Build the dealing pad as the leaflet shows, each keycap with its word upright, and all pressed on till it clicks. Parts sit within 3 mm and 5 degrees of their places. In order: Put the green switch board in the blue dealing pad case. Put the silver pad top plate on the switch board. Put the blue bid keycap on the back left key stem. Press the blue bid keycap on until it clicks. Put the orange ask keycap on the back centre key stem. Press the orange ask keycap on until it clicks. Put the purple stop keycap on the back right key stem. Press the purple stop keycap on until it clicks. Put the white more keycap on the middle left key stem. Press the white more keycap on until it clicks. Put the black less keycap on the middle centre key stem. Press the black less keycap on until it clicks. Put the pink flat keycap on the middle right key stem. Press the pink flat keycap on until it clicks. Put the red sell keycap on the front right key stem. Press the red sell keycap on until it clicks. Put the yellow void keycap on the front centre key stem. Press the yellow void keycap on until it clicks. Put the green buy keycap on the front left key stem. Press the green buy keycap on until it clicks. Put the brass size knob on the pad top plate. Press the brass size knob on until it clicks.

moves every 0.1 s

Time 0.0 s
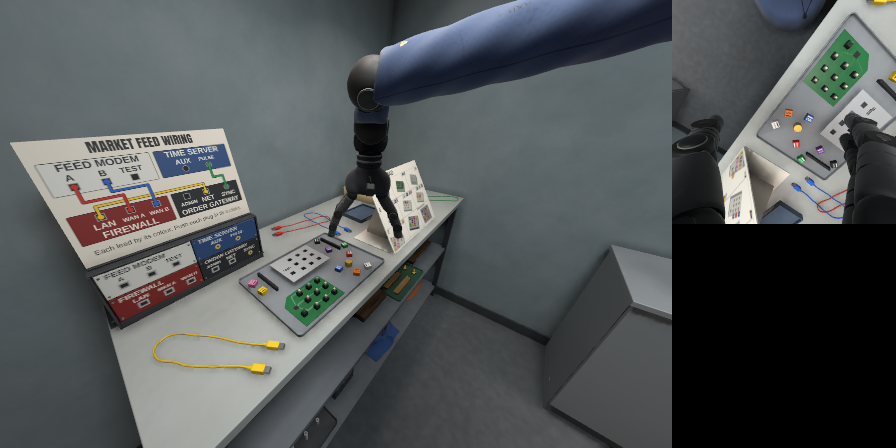C528 R518577387500600500401500512152t500408677i515590678m485590678e606469320

R499499499
hold
Re501500503
Re501498505
R499500499e502496506
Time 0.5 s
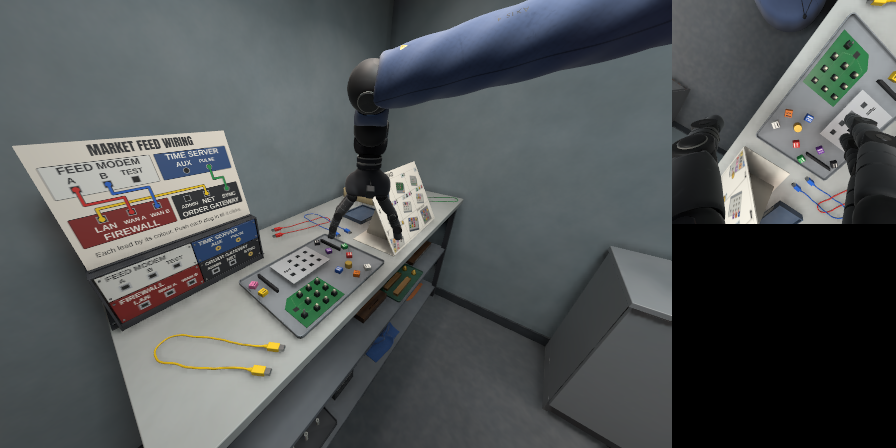C528 R518579387500600500401500512152t500408677i515590678m485590678e606471321

Re502495507
Re503494508
Re503493509
Re503492510
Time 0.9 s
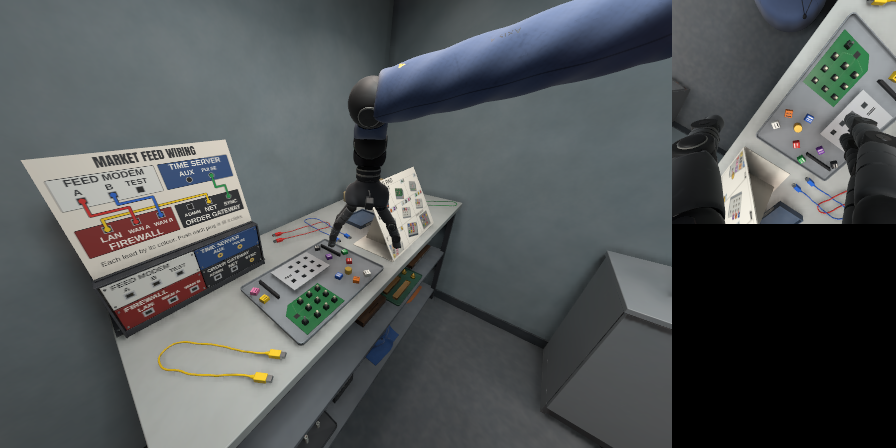C528 R518586387500600500401500512152t500408677i515590678m485590678e607474323

Re503491510
R499499499e502491510
Re502492509
Re502493509
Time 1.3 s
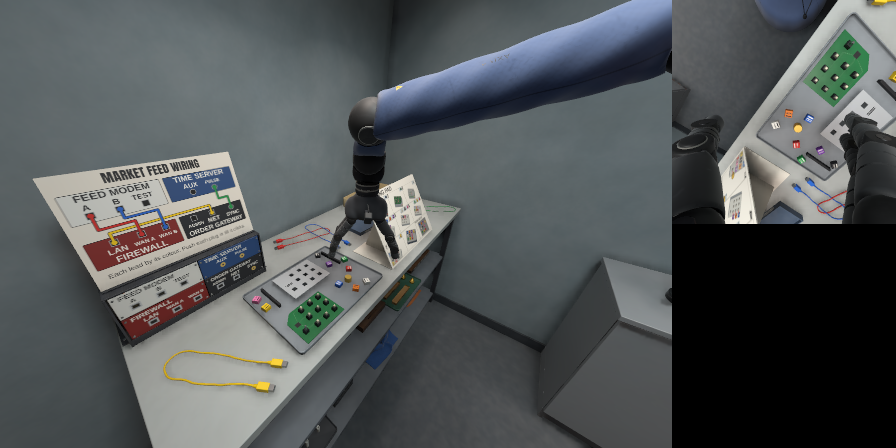C528 R518594386500600499401500512152t500408677i515590678m485590678e607478327

Re502494508
R499498499e502494507
Re501496506
R499498499
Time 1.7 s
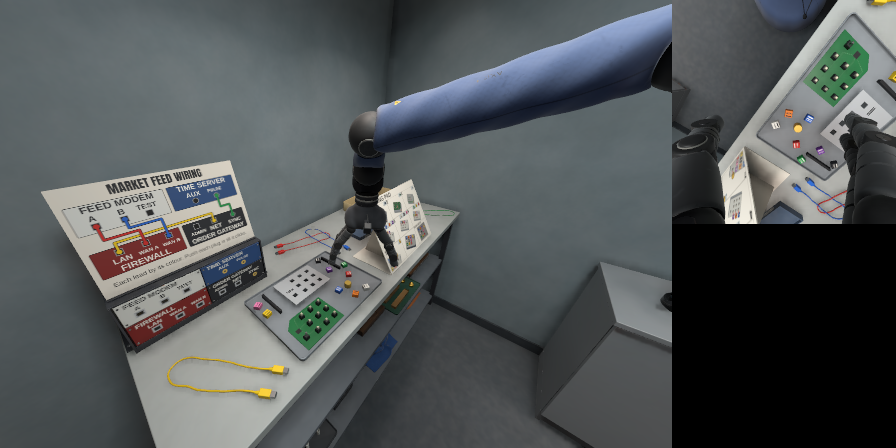C528 R518601386500600499401500512152t500408677i515590678m485590678e608481329

Re501500503
hold
hold
hold
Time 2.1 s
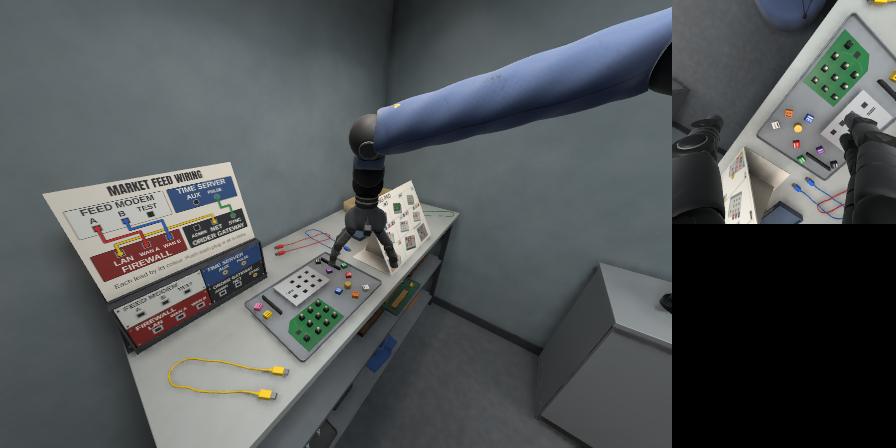C528 R518602386499600500401499512152t500408677i515590678m485590678e608482330

hold
hold
B503496506
B510487518
B518476533
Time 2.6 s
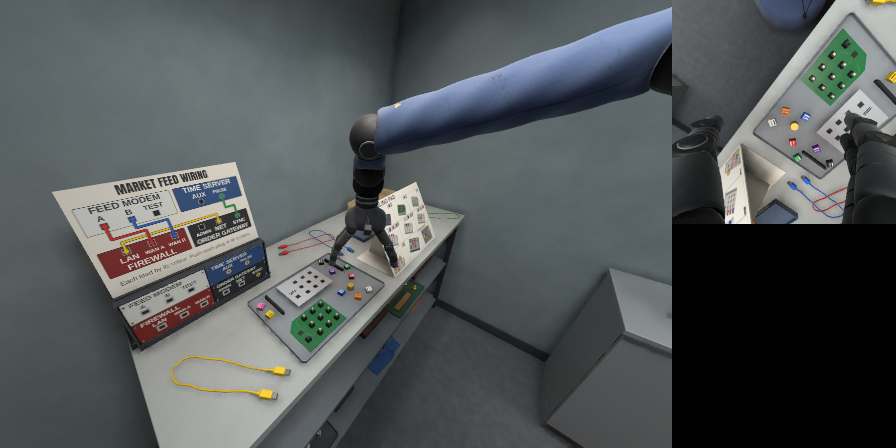C527 R519601387500600500401500512152t500408677i515590678m485590678e609482329

B526467547
B533459558
B538454566
B541450572
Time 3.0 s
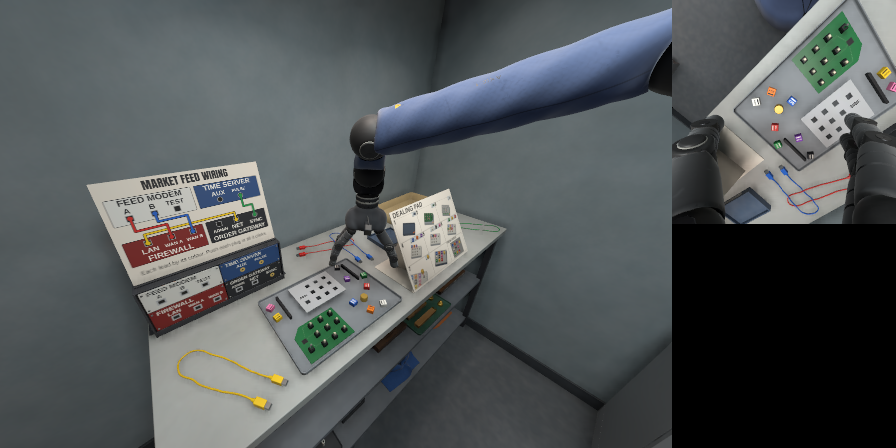C528 R519602387499600500401499512152t500408677i515590678m485590678e608482330

B541450572
B539452569
B535457562
B530463553
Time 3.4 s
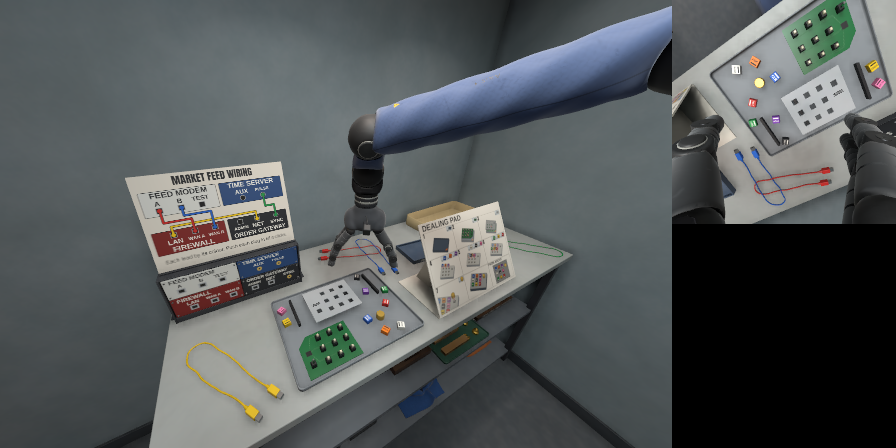C528 R518602386499600499401499512152t500408677i515590678m485590678e607482326

B522472540
B514482525
hold
hold
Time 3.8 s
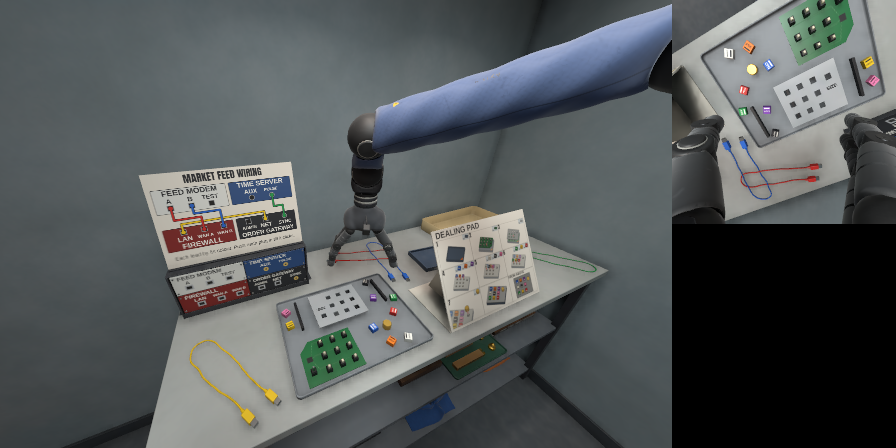C528 R517602386500600499401500512152t500408677i515590678m485590678e607481329

hold
hold
hold
hold
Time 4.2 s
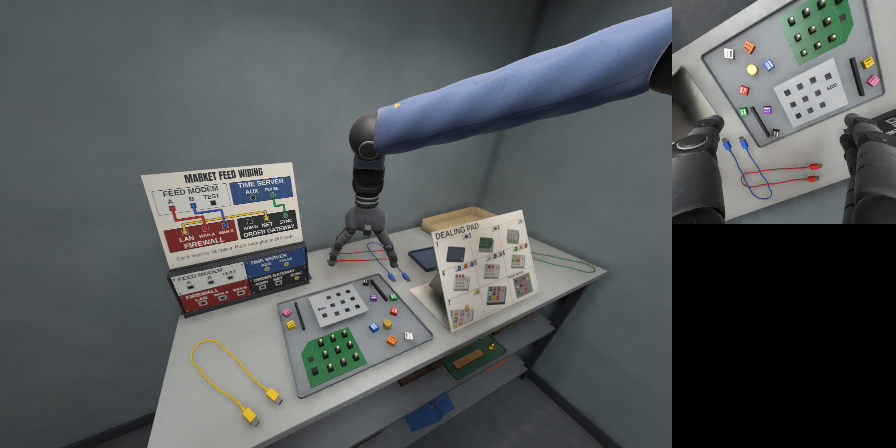C528 R518602387499600500401499512152t500408677i515590678m485590678e608482330

hold
hold
R497501495500490500500t500506500i500494500m500494500
R495504490500479500500t500512500i500488500m500488500
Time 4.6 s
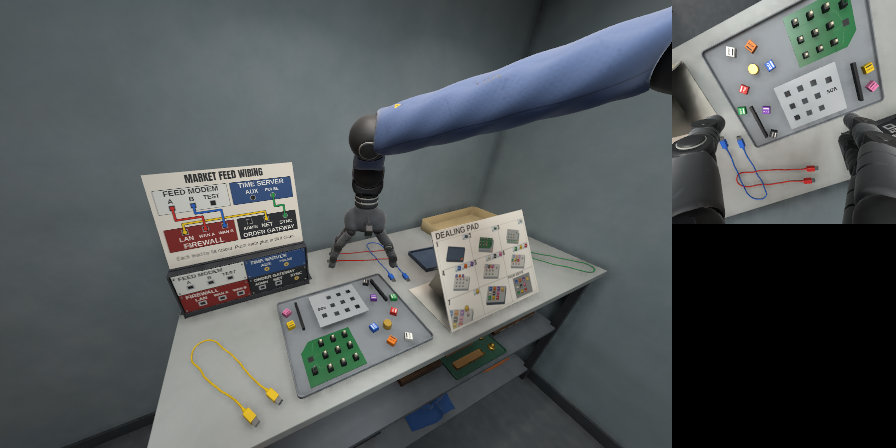C528 R518602386499600499400499507152t500409677i515589678m485589678e608482330

R493505487500471500500t500511500i500489500m500489500e496496499
R493505485500468500500t500507502i500495501m500495501e495494498
R492506484500466500500t500498499i500499499m500499499e495494498
R493507484500465500500t500500499i500499499m500499499e495495498
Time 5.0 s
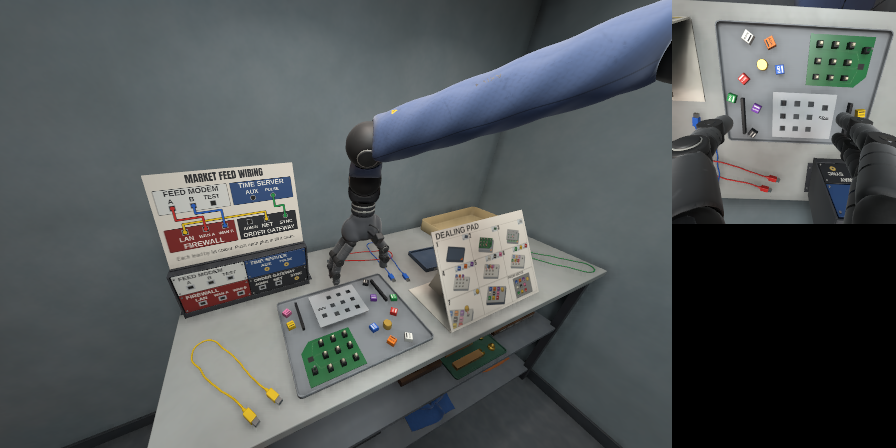C528 R516605380500600499407499463137t500420678i515579679m485579679e606479329

R492506484500465500500i500499499m500499499
R492505484500466500500t500509501i500493501m500493501
R492506484500466500500t500501500i500501500m500501500
R493507485500466500500i500501500m500501500e493494498
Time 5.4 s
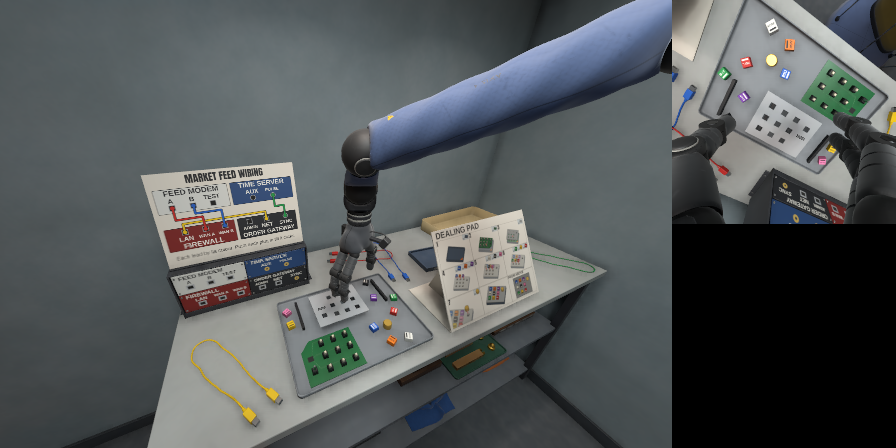C528 R512608373500600500442500418130t500423677i515575679m485575679e604477328

R493507484500466500500
R492506484500465500500
R492505484500465500500
R492506485500466500500e491494499
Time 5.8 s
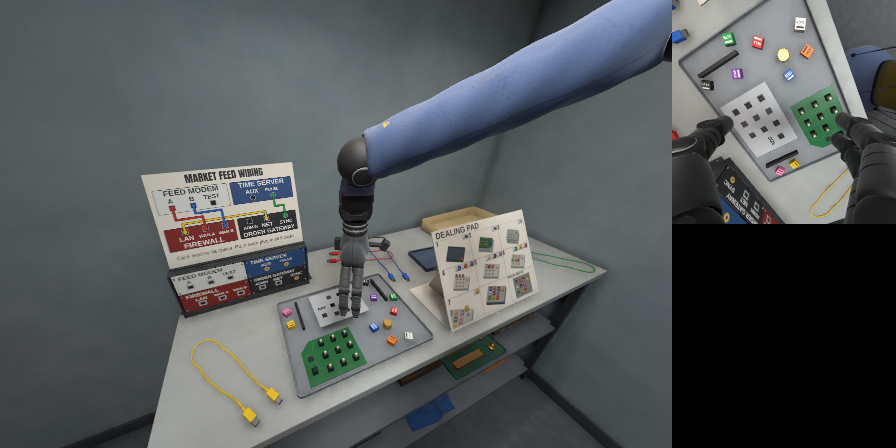C528 R510611367500600500489500401134t500421677i515577678m485577678e600474327

R492506484500466500500
R492506484500466500500
R493506484499466500500
R493506484499466500500e490495499
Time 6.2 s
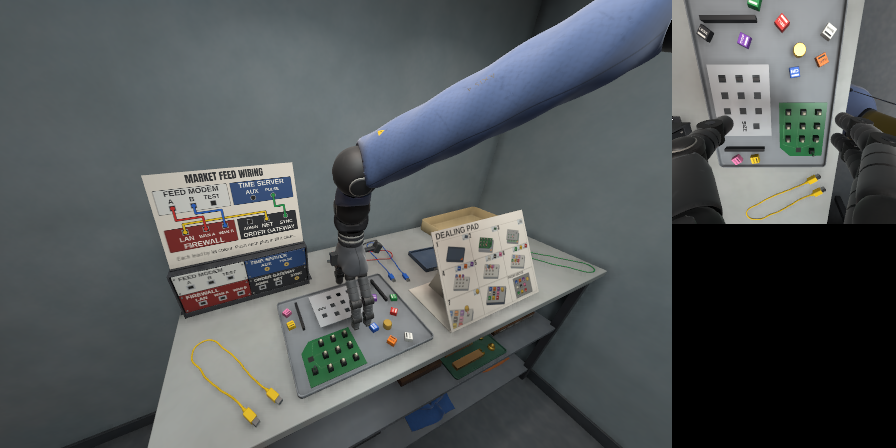C528 R507615361500600499539499408134t500421677i515577678m485577678e596471326

R492506484500466500500
R491506484500466500500
R492506484500465500500
R493506485500465500500e490496499
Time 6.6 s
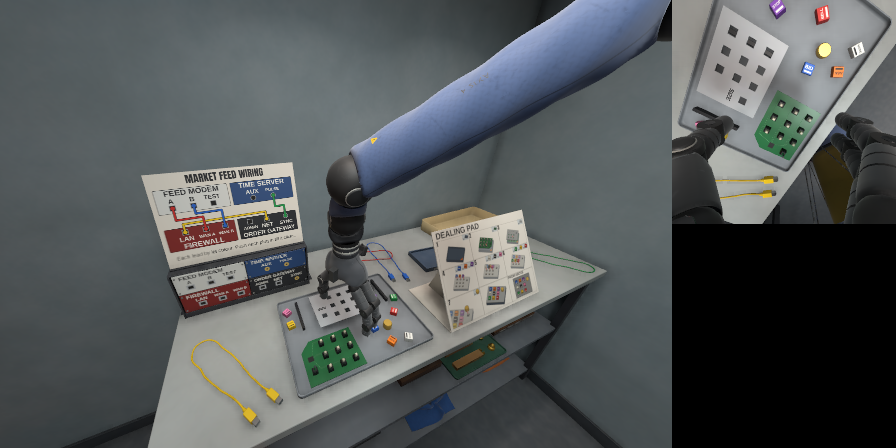C528 R504618354500600500579500438134t500421677i515577678m485577678e592469326

R493507484500465500500e489495499
R492506484500466500500e489496500
R492506484500466500500e490498501
R493506484500466500500e490498500
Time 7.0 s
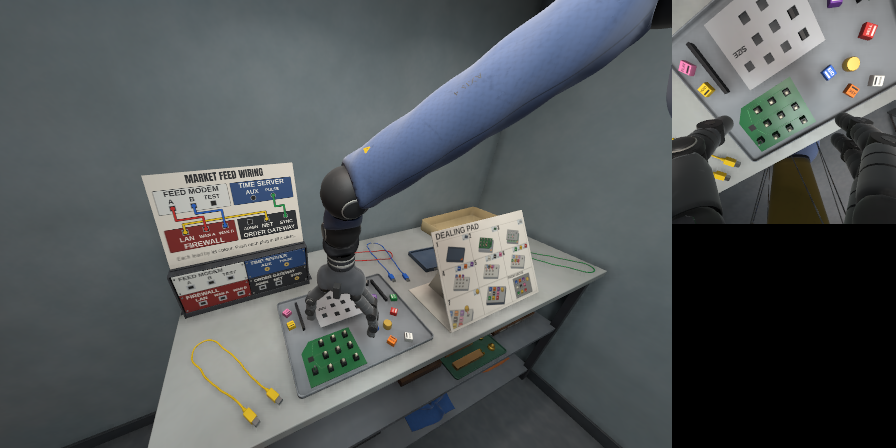C528 R501621348501600500599499484134t500421677i515577678m485577678e586466325

R493506484499466500500e490498500
R493507484499466500500
R492510485500466500500
R492513486500469500500
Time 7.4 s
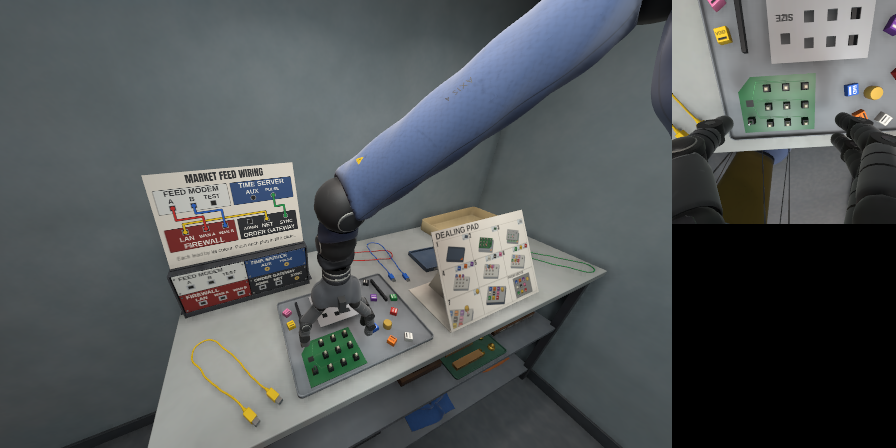C528 R499625342500600500594499533134t500421677i515577678m485577678e581465326

R495516490500479500500e489507509
R497517495500490500500e492509510
R499511498
hold
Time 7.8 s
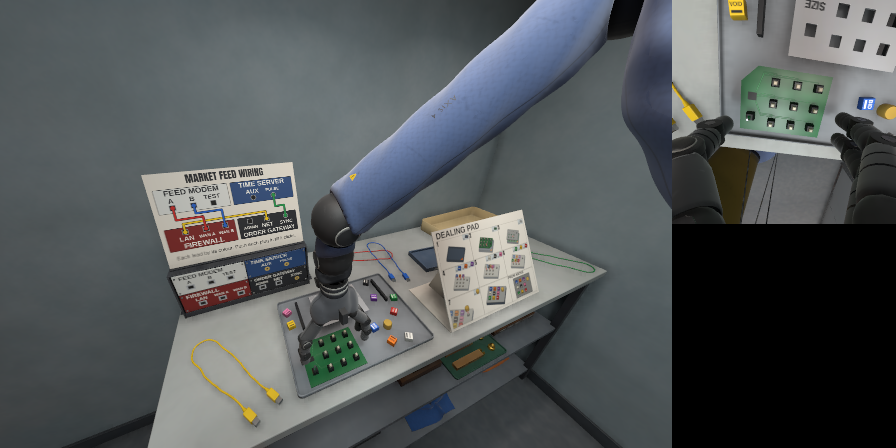C528 R498631340500600500589499546134t500421677i515577678m485577678e577468329

hold
R499499499
hold
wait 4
R499498499
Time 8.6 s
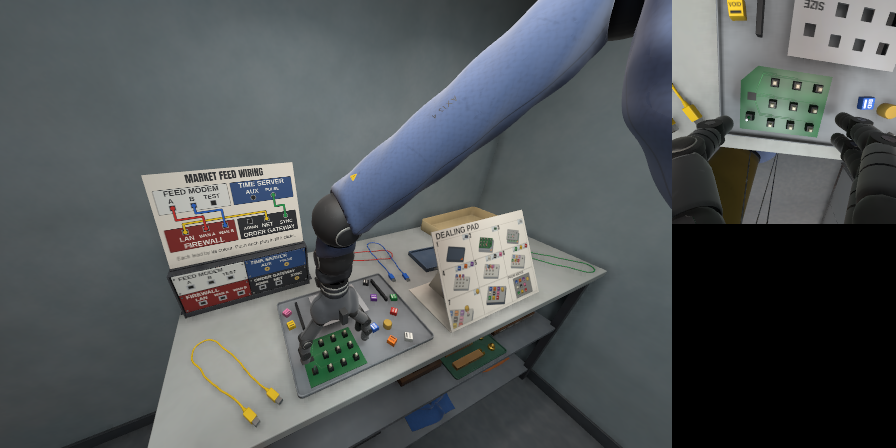C528 R498631340500600500589500546134t500421677i515577678m485577678e578468329

R498498499
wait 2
R499499499
hold
R499504497
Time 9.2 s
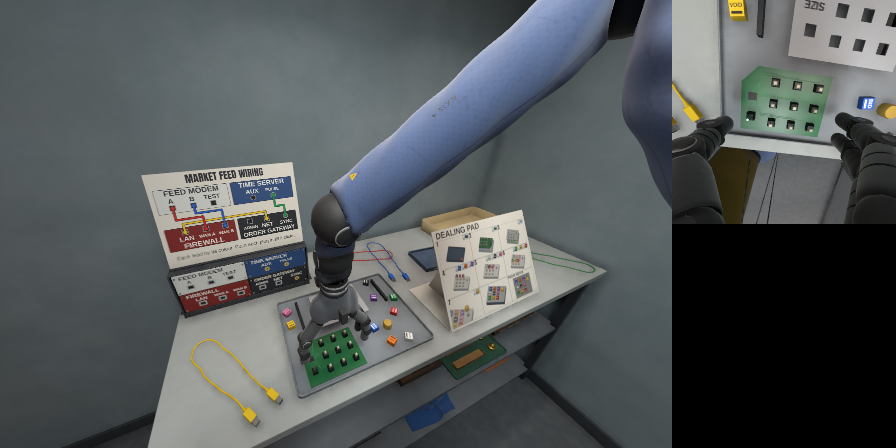C528 R498630340500600500589500546134t500421677i515577678m485577678e577468329

R498514495499500500500
R498521494498500500500
R499521496
R499518498e496513511
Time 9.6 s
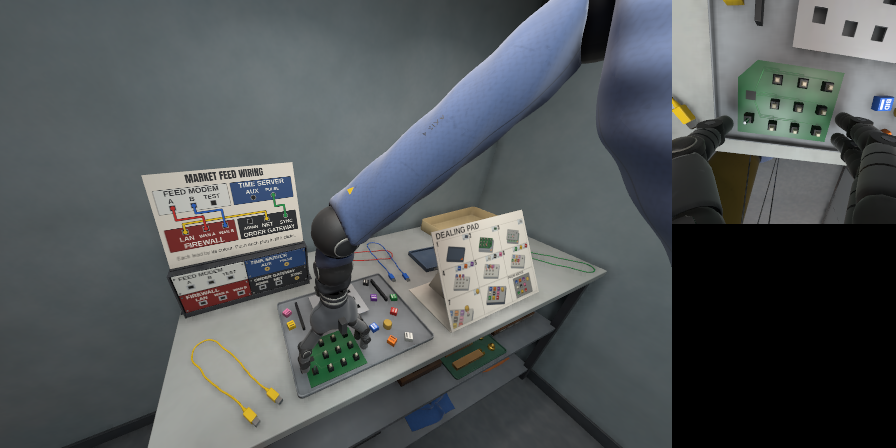C528 R498637338500600498589501546134t500421677i515577678m485577678e576474334

R499516498e495511510
R499511499e497509508
R499505499e501505505
Re502502501
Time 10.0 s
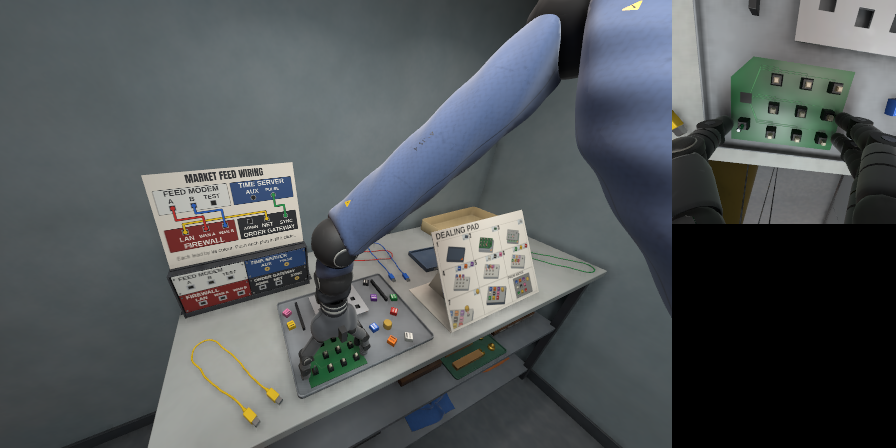C528 R498643338500600498589501546134t500421677i515577678m485577678e574477337

hold
hold
Rt500509500i500492500m500492500
Rt500503500i500498500m500499500
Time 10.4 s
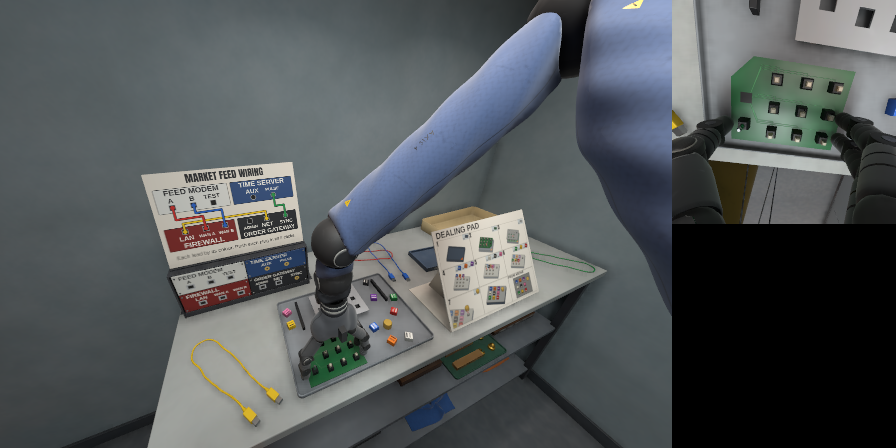C528 R498643338500600499589501546131t500422677i515576678m485576678e574477337

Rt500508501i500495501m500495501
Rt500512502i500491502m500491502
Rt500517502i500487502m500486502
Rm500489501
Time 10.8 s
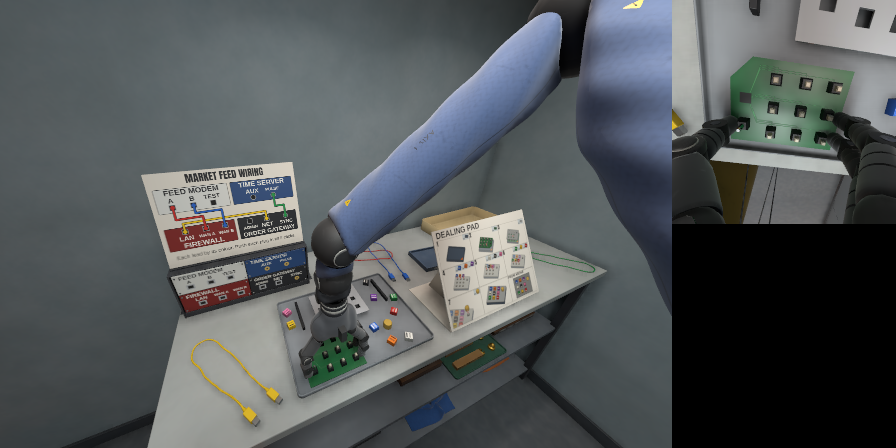C528 R498643338500600498589501546122t500428677i515573679m485571679e574477337

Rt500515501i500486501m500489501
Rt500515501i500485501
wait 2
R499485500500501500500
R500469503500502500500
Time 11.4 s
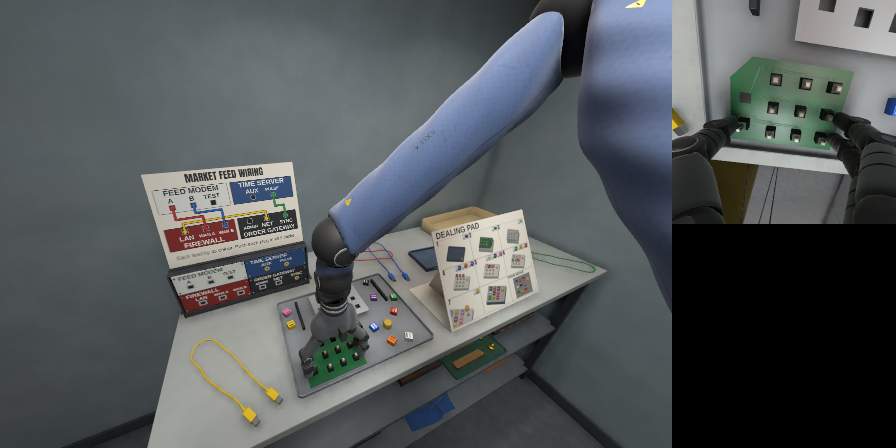C528 R498642338500600498589501545121t500428677i515573678m485571679e575476336

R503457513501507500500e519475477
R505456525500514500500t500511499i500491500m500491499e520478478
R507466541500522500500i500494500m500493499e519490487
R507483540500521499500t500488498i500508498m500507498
